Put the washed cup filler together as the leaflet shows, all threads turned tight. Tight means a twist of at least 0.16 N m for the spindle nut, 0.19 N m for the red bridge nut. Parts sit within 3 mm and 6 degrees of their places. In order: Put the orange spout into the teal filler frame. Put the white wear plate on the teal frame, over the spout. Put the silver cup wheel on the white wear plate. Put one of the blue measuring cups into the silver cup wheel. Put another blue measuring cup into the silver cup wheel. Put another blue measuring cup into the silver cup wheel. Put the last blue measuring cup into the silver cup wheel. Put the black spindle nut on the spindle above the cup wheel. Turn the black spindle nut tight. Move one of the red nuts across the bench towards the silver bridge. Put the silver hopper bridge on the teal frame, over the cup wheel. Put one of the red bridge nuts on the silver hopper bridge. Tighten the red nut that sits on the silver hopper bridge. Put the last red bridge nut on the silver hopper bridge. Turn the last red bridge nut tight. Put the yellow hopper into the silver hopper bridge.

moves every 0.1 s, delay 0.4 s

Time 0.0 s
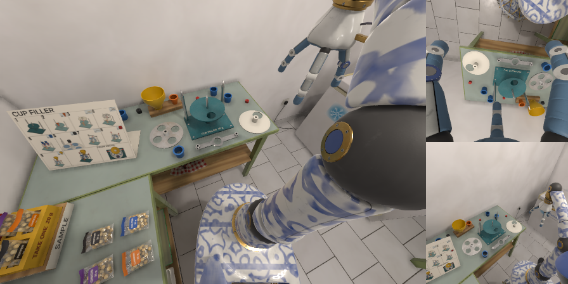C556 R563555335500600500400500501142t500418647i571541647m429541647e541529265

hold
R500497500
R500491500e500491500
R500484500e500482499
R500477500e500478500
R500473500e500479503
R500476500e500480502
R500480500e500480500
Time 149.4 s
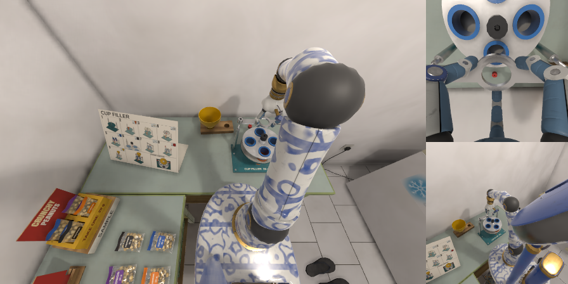C556 R564628366499600501413499549062t500461647i533519646m465520647e541535293

R500510499
R500506500
hold
hold
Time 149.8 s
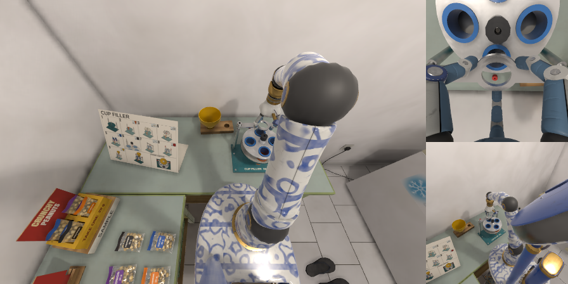C556 R564634366501600500413501549062t500461647i533519646m465520647e541536295

Ri486492496m517489494
R500499500
R500503500
R500506499
R501507499
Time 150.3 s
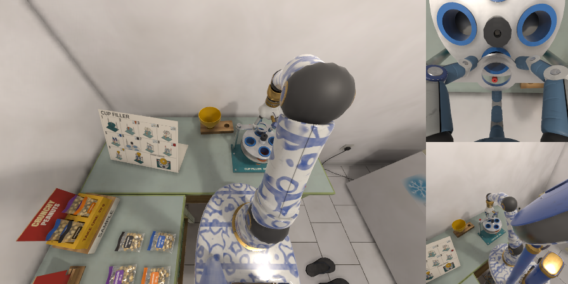C556 R564636366501600501413501549062t500461647i533519646m465520647e541537296

R501507500t500509498i489494497m513491496
Rt500503499i496498499m505497499
Rt500499500i501500500m499500500
Rt500499500m499500500
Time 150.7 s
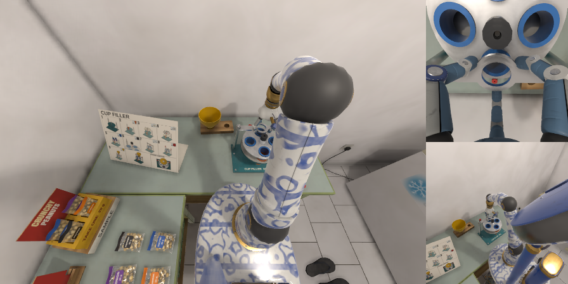C556 R564639366501600500413501549062t500461647i533519646m465520647e541537297

Rt500498500i502501500m499501500
Rt500497500i502501500m499501500
Rt500494500i506503500m496503500
Rt500490500i508505500m492504500
Rt500493500m494504500
Rm496502500
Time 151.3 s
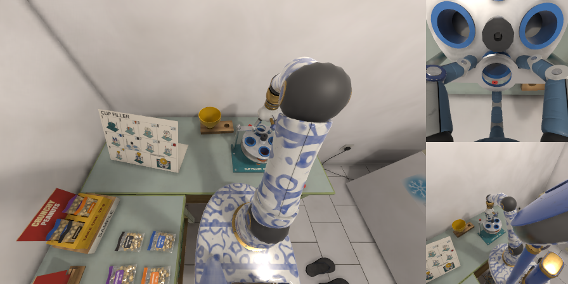C556 R564640366501600501413501549068t500458647i535520646m463521647e541537298

hold
hold
R501488499
R503476496t500503500i497499500m502499500
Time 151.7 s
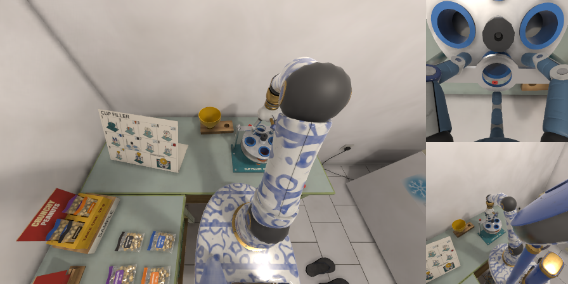C556 R564640366501600501413501549084t500450647i543525646m457525647e541537298

R513470486t500509500i493496500m507496500
R525471475t500512500i490494500m510494500
R534482465500499500500t500512500i490494500m510494500
R540495459t500512500i490494500m511494500
R541510459499499500500t500510500i490494500m510494500
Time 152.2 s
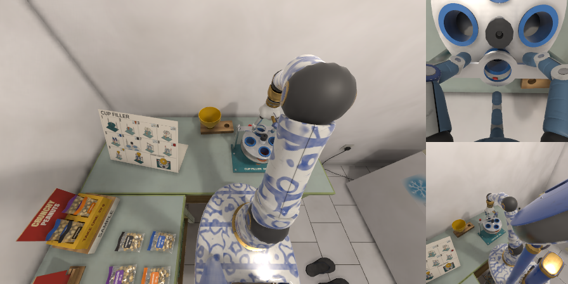C556 R566633365501600501413501549082t500451647i542525646m457525647e542535292

R540523460499498500500t500504499i495497499m506497498
R537531463t500501500i499500500m502499500
R535535464499499500500t500501500i500500501m501500500
R534538466499499500500t500506499i494496499m507496499
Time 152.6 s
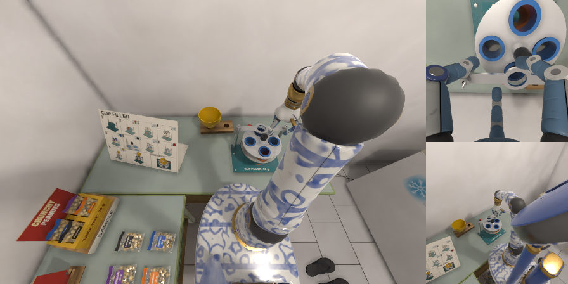C556 R581628349501600501412500548054t500466647i531518646m469518647e545532282

R533541467500498500500t500501500i499499500m501499500
R532541467t500503500i496498499m504498499
R532541467500499499500t500499501i501501501m498501501
R532541469
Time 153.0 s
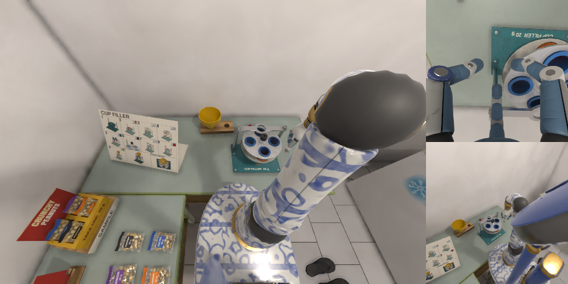C556 R597642332500600500411500546046t500469646i527516647m473516647e551533285

R530538471
R523530477
R515520484
R508510491
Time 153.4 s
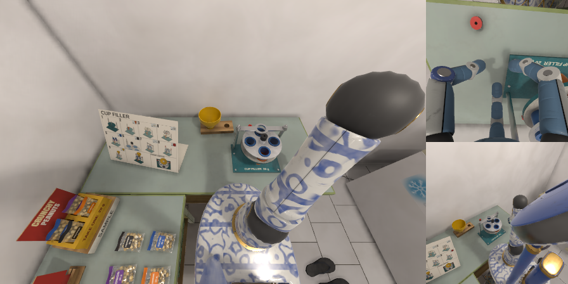C556 R611660317499600500410499544040t500472647i524514646m476514646e564539292

hold
hold
hold
hold
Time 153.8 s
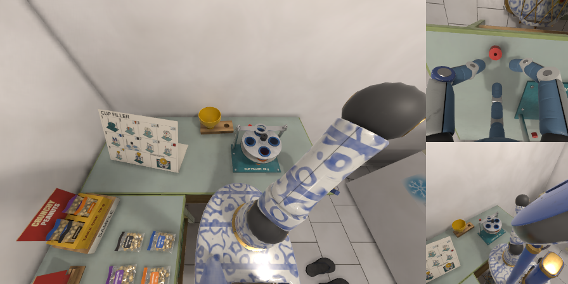C556 R620672308499600500410499543042t500472647i525515647m475514647e574544294

R499509499
R499518498
R499521498500499500500
R499520498
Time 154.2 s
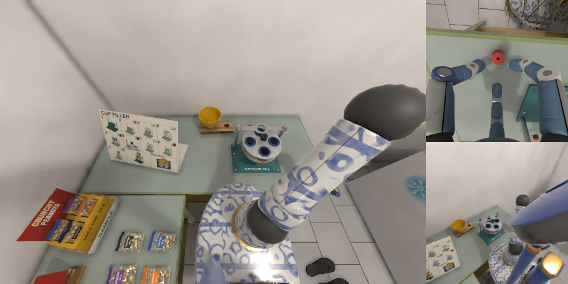C556 R620673307500600500410500543042t500472647i525515647m475514647e574544294

R499519499
R500517500
R500509500
R500502500
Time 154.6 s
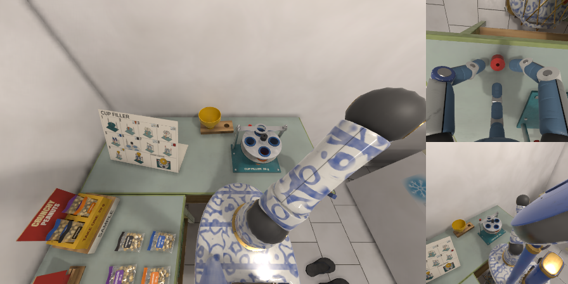C556 R620680307500600500410500543042t500472647i525515647m475514647e580548296

hold
Rt500503500i497498500m503498500
Rt500509500i492495500m508496500
Rt500513500i489494500m511494500
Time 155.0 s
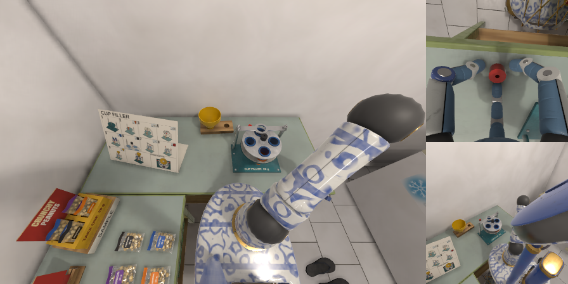C556 R620686306500600500410500543042t500472647i525515647m475514647e583551297

Rt500513500i489494500m511494500
Rt500503499i495497498m505497498
Rt500506496i490494494m510494494
Rt500511493i484491490m515491490
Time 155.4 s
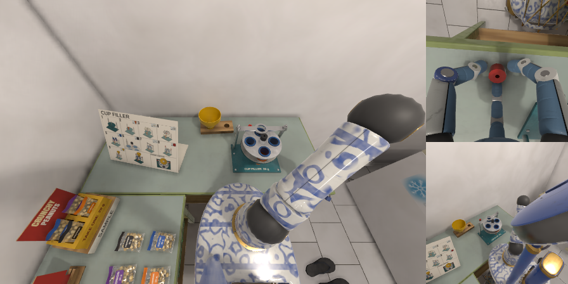C556 R620686306500600500410500543027t500479647i519511647m481511647e583551297

Rt500513493m516491490
Rm515491492
hold
hold
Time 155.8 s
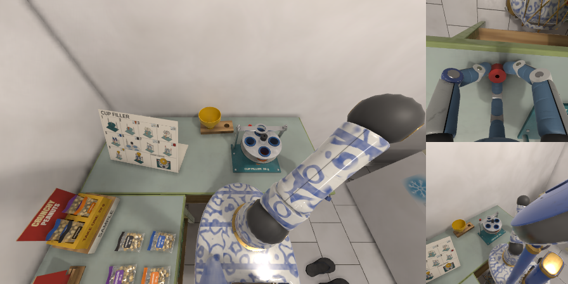C556 R620686306500600500410500543021t500482646i517509646m484509646e583551297

R499491502t500511495
R497481505e483489501
R493471514500497500500
R490463523500493500500
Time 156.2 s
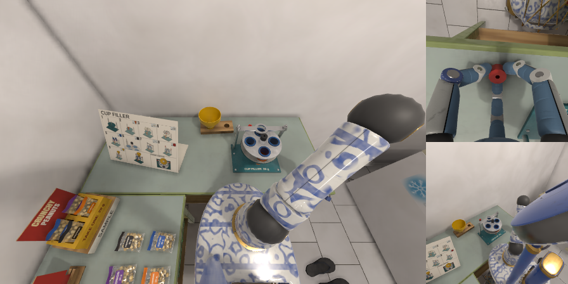C556 R620686306500600500410500543021t500483646i517509646m484510646e583551297

R487458529500488500500
R485455533500484500500
R484455536499480500500
R484455536499477501500
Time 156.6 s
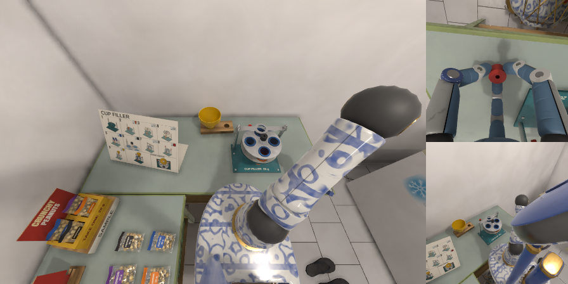C556 R617674312500600500408500538021t500482646i517509646m484510646e572544296

R484456536500475501500
R484458537500474500500
R483458539500474500500
R483460540500475501500
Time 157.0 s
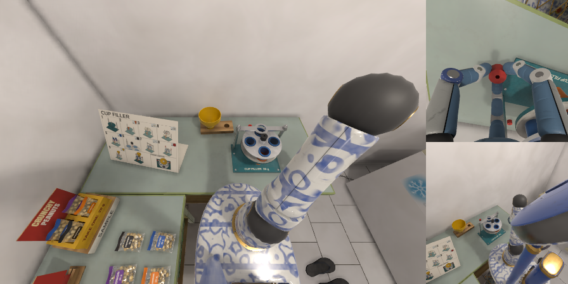C556 R611654328500600500400500510021t500482646i517509646m484510646e560538292

R482463541500478501500
R481466543500482501500
R481474543501487501500
R483485538501491501500
